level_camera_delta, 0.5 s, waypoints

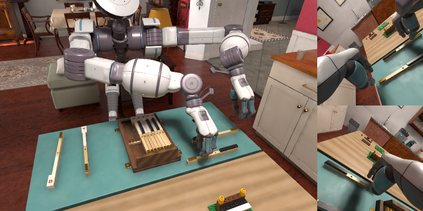R 180 586 607, -2 100 -7, 34 -6 -94, 20, tips 21 38 153, 29 78 155, 6 78 154. L 370 538 783, 11 99 -2, -33 6 94, 20, tips 21 -38 153, 30 -79 155, 6 -78 154. Base. Camera 651, 1 54 84, 100 -1 0

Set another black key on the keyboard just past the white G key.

R499540500497500503499t500499500m500500500 L500500500500500500501t500500500i500500500m500499500 B500500500
